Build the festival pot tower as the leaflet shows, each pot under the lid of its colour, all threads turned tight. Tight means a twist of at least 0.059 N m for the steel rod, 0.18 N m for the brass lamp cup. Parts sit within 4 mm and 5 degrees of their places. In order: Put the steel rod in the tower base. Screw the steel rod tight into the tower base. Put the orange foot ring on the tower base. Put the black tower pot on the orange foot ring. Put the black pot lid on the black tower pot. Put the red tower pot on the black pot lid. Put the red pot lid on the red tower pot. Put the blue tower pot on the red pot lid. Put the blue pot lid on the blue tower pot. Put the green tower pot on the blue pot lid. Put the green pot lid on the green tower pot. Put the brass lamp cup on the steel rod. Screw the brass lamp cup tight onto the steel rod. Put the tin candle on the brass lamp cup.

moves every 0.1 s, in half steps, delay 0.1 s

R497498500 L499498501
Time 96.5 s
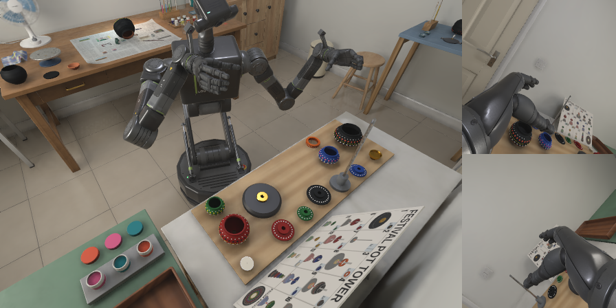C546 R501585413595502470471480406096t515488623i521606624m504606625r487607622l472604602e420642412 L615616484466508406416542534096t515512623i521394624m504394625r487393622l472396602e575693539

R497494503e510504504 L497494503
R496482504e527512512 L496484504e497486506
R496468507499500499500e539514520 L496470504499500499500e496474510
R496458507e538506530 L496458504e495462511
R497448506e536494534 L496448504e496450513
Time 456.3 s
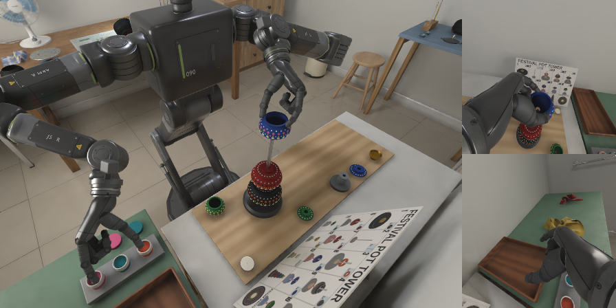C546 R441628296552567448429500429058t515497624i515597625m506544574r490541566l479539559e363578363 L529589365461569439416500554035t515487624i515421625m506455563r490457556l478458551e586585452

hold
hold
hold
L500496503
hold
hold
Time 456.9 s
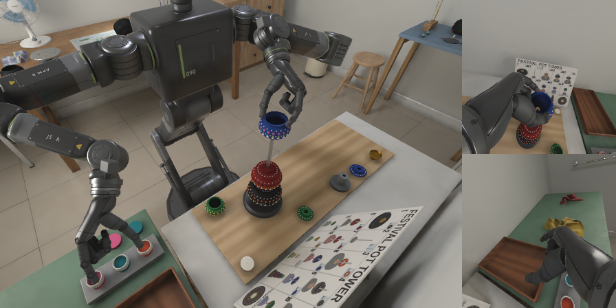C546 R441628296552567448429500429058t515497624i515597625m506544574r490541566l479539559e363578363 L529589365461569439416500554035t515487624i515421625m506455563r490457556l478458551e586585452

L502498504
hold
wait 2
L501502501
L503504500
L501508501
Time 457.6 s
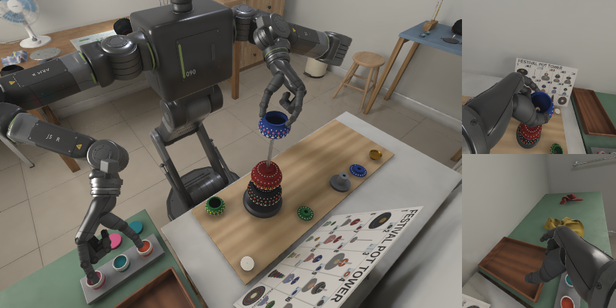C546 R441628297552567448429500429058t515497624i515597625m506544574r490541566l479539559e363578363 L529589366461569439416500554035t515487624i515421625m506455563r490457556l478458551e586585452

L501508501
L500510503
L501508501
L501510501
L501508501
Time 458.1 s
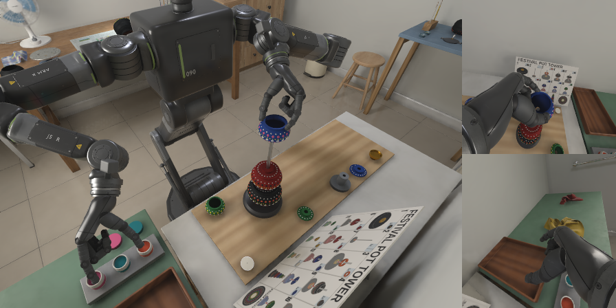C546 R441628297552567448429500429058t515497624i515597625m506544574r490541566l479539559e363578363 L529592365461569439416500554035t515487624i515421625m506455563r490457556l478458551e586587452

L500506503
hold
Lt502484498
hold
hold
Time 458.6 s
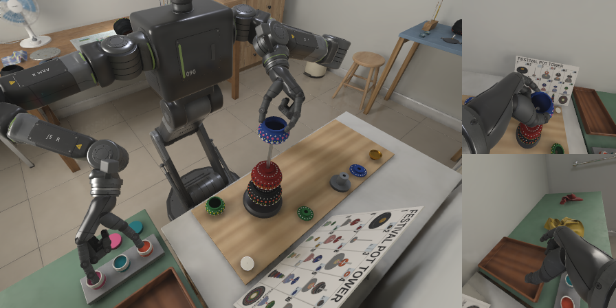C546 R441628297552567448429500429058t515497624i515597625m506544574r490541566l479539559e363578363 L529593365461569439416500554035t515487624i515421625m506455563r490457556l478458551e586588452

L503516503
L503536503
L503564503
L500578503e498546520
L500588503e498548523
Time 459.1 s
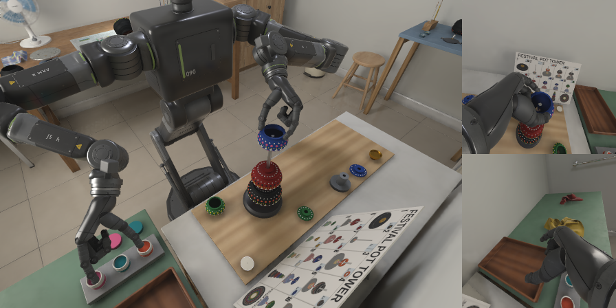C546 R441628297552567448429500429058t515497624i515597625m506544574r490541566l479539559e363578363 L529601365461569439416500554034t516487624i515421625m506455563r490457556l478458551e586592454

L501586501e495546523
L501576501e495544520
L501560501e496532516
L502540504e497524511
L502526504e497516509
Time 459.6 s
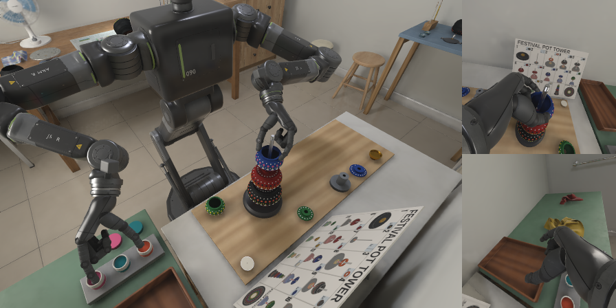C546 R441628297552567448429500429058t515497624i515597625m506544574r490541566l479539559e363578363 L529620365461569439416500554034t516487624i515421625m506455563r490457556l478458551e585602459

L501510501
L501504501
hold
hold
hold
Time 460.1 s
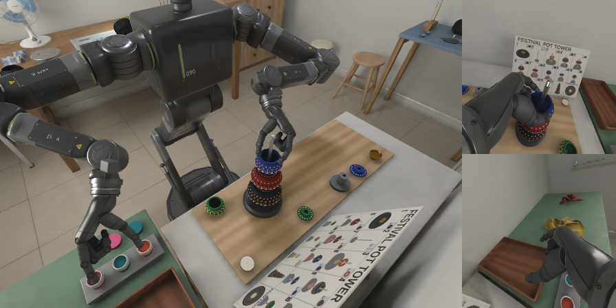C546 R441628297552567448429500429058t515497624i515597625m506544574r490541566l479539559e363578363 L529622365461569439416500554034t516487624i515421625m506455563r490457556l478458551e584604460

L501498501500502500500t500492499i500508499
Lt500501500i500501500
L501498501500502500500i500499500
Lt500501500i500498500
L501496501t500501500i500498500
L502494504t500502500i500497500
L510488515t500508500i500492500m500501504r500502504l501502502
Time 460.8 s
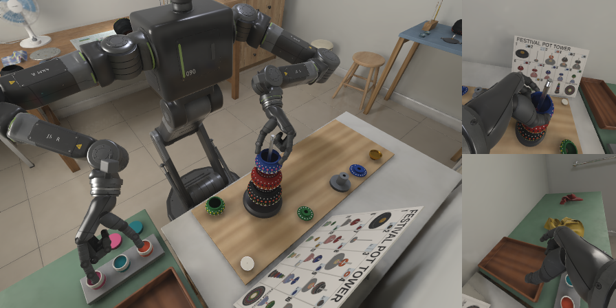C546 R441628297552567448429500429058t515497624i515597625m506544574r490541566l479539559e363578363 L529622365460569440416500555038t515490624i515418625m506455563r490457556l478458551e585604460

L521484531500498500500t500509500i500490500m500501506l501503503
L535474550t500507500m500499507r500502507l500502505
L545472563500496500500m500500506r500500504e527474570
L560488562500490500500m500500506r500500504l500500502e525476581
L573510553500484500500m500501504r500500502l501500502e516486584
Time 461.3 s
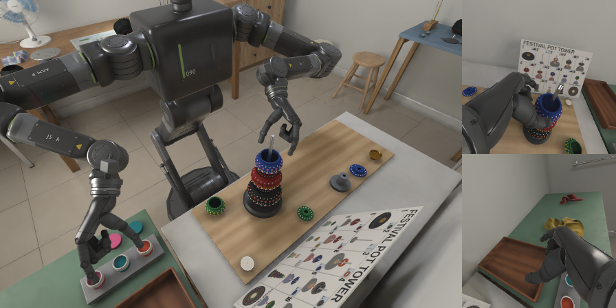C546 R441628297552567448429500429058t515497624i515597625m506544574r490541566l479539559e363578363 L535618373461569439415500553052t515499624i515408625m506456570r490459562l478461556e588601469

L586534543500478500500r500500502e508500585
L591550537501474501500m500500501r500500502e502508579
L596560533503470500500l500500502e497510567
L596560533501470499500r500501501e494506558
L596560533501470499500r500501501
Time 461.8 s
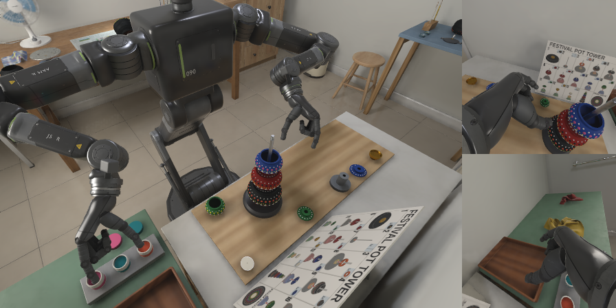C546 R441628297552567448429500429058t515497624i515597625m506544574r490541566l479539559e363578364 L555626383473569433407499537052t515499624i515408625m506456574r490459565l479461558e590600488

L596560533501470499500
L596560533501470499500
L596558533500470500500
L594558532500470500500
L594558532503470500500e495504520
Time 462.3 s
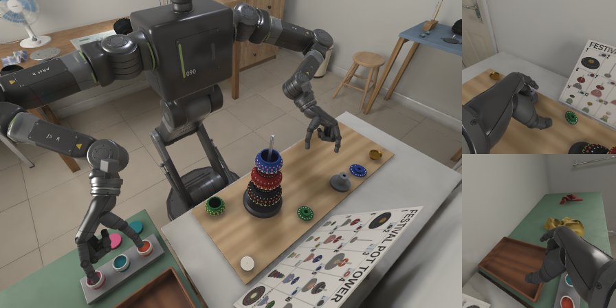C546 R441628297552567448429500429058t515497624i515597625m506544574r490541566l479539559e363578364 L579640391491570430401500514052t515499624i515408625m506456574r490460566l478461559e589602500

L593560530503470500500e497502511
L597560532503470500500
L596560533500470500500
L594558532500470500500
L586554529501472499500
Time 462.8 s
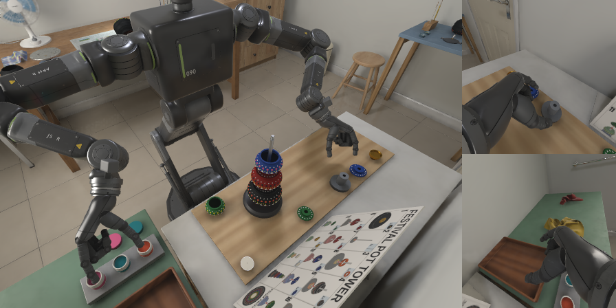C546 R441628297552567448429500429058t515497624i515597625m506544574r490541566l479539559e363578364 L604656399509571430401500487052t515499624i515408625m506456574r490460566l478461559e587605504

L578548525503476500500
L561538520503480500500e500508489
L543526513500486500500
L521512507
hold
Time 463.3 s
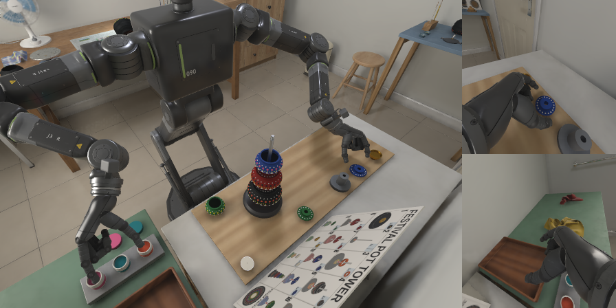C546 R442628297552567448429500429058t515497624i515597625m506544574r490541566l479539559e363578364 L620666403520572433404500471052t515499624i515408625m506456574r490460566l478461559e587607502

hold
L507512496501498501500t500499500i501501500
L514528488t500495500i501504500m500500499r500500499
L517540483t500499500i500501500m500501500r500499500
L514538483m500500501r500500501
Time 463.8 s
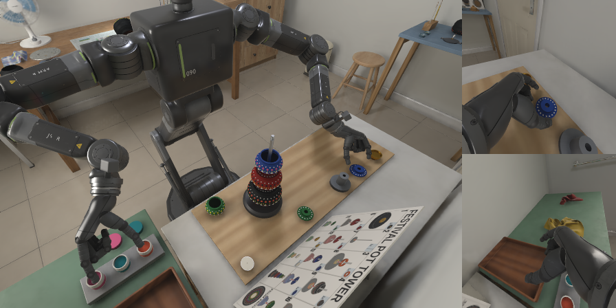C546 R441628297552567448429500429058t515497624i515597625m506544574r490541566l479539559e363578364 L622669403521572434405500470050t515498624i515409625m506456574r490460566l478461559e586608500

L509534481m500500501r500500501
L507528484
L503518491
hold
L500500500
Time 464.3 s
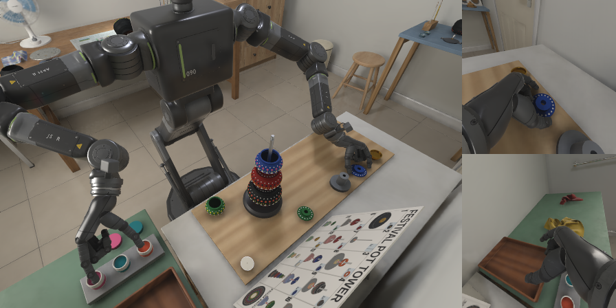C546 R442628297552567448429500429058t515497624i515597625m506544574r490541566l479539559e363578364 L624677399521572434405500470050t515498624i515409626m506457575r490460567l478461559e585613495

hold
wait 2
L499482510i500499500
L496466518
L494452527e511466532
L489452526t500501500
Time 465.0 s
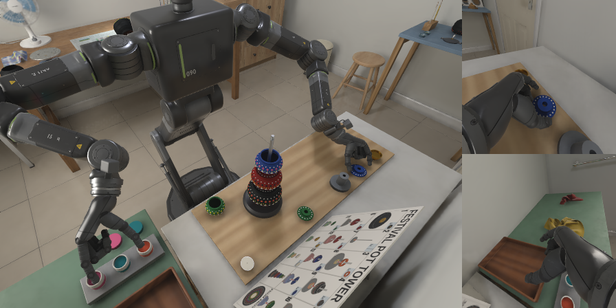C546 R442628297552567448429500429058t515497624i515597625m506544574r490541566l479539559e363578364 L623673401521572434405500469050t515498624i515408626m506457575r490460567l478461559e585612497

L488462519
L485476507
hold
L496496499499502499500
hold
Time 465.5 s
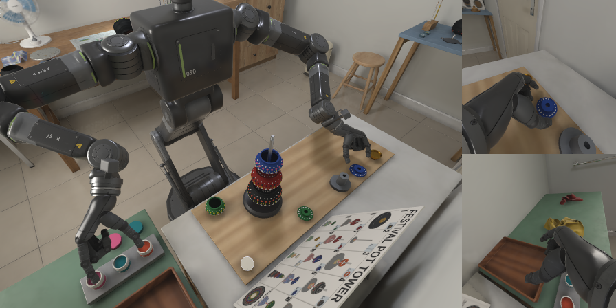C546 R441628297552567448429500429058t515497624i515597625m506544574r490541566l479539559e363578364 L621666404521572434405500469051t515498624i515408626m506457575r490460567l478461559e587607502

hold
hold
L500498500
hold
L499498499
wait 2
L504514490501500501500t500497500i500502500m500500499r500500499
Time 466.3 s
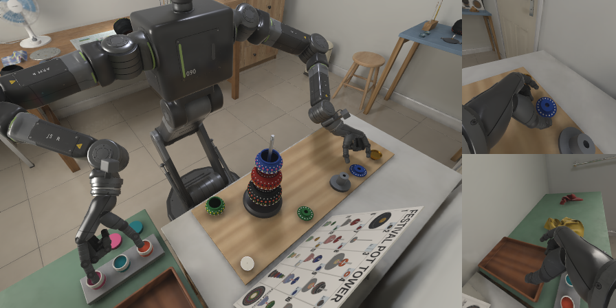C546 R442628297552567448429500429058t515497624i515597625m506544574r490541566l479539559e363578364 L620666404521572434405500470051t515498624i515408626m506457575r490460567l478461559e586607502

L507530481t500492501i501507501m500500497r500500497l500499499
L508540477t500497500i500502500m500500499r500500499l501500500
L508538480t500502500i500499500m500500501r500500501
L508534483l500500501
L505530486m500500501r500500501
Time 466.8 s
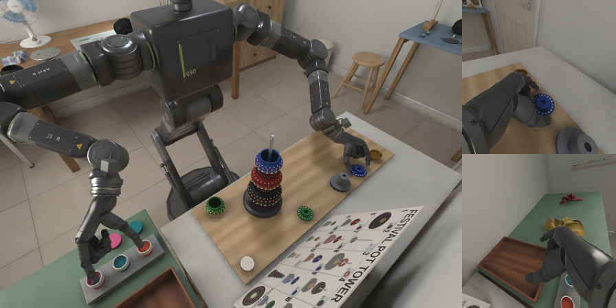C546 R442628297552567448429500429058t515497624i515597625m506544574r490541566l479539559e363578364 L622673399521572434405500470047t515496625i515410626m506457574r490460566l479461559e585611497

L503518491
L501508496
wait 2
Lt499497500i500502500
Lt500492500i501506500m500500497r500500497l501500498
Li501507500
